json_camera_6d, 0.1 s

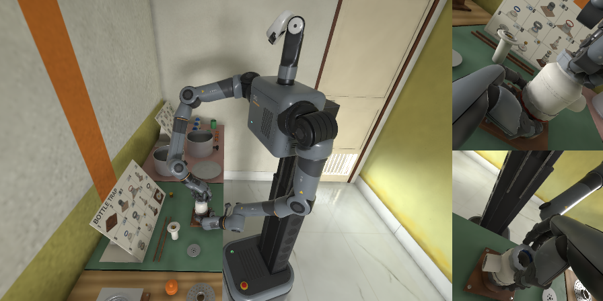R -128 242 1043, -3 83 55, 98 12 -12, 48, tips 16 14 124, 26 79 125, 6 78 124, -13 40 64. L -128 343 1098, -45 -15 88, 86 -35 38, 35, tips 17 -12 124, 27 -82 125, 6 -45 64, -14 -43 57. Base. Camera 930, 4 -84 -54
{"right": {"position": [-0.128, 0.242, 1.043], "rotation": [0.171, -0.539, 0.825, 0.985, 0.122, -0.125], "gripper": 0.048, "thumb": [0.016, 0.014, 0.124], "index": [0.026, 0.079, 0.125], "middle": [0.006, 0.078, 0.124], "ring": [-0.013, 0.040, 0.064]}, "left": {"position": [-0.128, 0.343, 1.098], "rotation": [-0.249, -0.927, -0.280, 0.859, -0.345, 0.378], "gripper": 0.035, "thumb": [0.017, -0.012, 0.124], "index": [0.027, -0.082, 0.125], "middle": [0.006, -0.045, 0.064], "ring": [-0.014, -0.043, 0.057]}, "base": [0.000, 0.000, 0.000]}

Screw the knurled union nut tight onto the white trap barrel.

{"right": {"position": [-0.127, 0.242, 1.044], "rotation": [0.590, -0.430, 0.684, 0.807, 0.344, -0.480], "gripper": 0.033, "thumb": [0.019, 0.046, 0.116], "index": [0.025, 0.061, 0.121], "middle": [0.006, 0.061, 0.119], "ring": [-0.013, 0.040, 0.061]}, "left": {"position": [-0.128, 0.343, 1.098], "rotation": [-0.250, -0.927, -0.281, 0.858, -0.346, 0.379], "gripper": 0.020, "thumb": [0.023, -0.045, 0.117], "index": [0.024, -0.051, 0.117], "middle": [0.006, -0.044, 0.064], "ring": [-0.013, -0.043, 0.056]}, "base": [0.000, 0.000, 0.000]}
